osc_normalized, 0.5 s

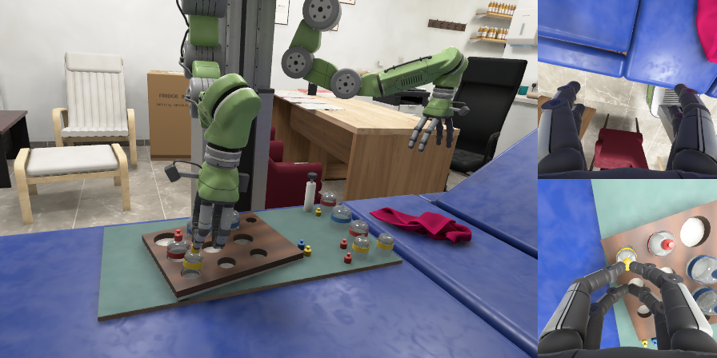R 498 -360 800, -4 -14 -99, -96 27 0, 3, tips 19 -9 146, 18 10 146, -18 7 146, -18 -4 146. L 376 469 886, 0 0 -100, 0 -100 0, 126, tips 18 74 147, 18 -74 147, -18 -74 147, -18 74 147. Base. Camera 1024 -590 1134, -78 53 -34, 54 84 7

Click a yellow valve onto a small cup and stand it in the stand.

[-0.001, -0.058, -0.042, 0.183, 0.003, 0.002, 1.00, 0.000, 0.000, 0.000, 0.000, 0.000, 0.000, 0.000, 0.000, 0.000, 0.000, 0.000, 0.000, 0.000, 0.000, 0.000, 0.000, 0.000, 0.000, -1.00, 0.000, 0.000, 0.000, 0.000, 0.000, 0.000, 0.000, 0.000, 0.000, 0.000, 0.000, 0.000, 0.000, 0.000, 0.000]
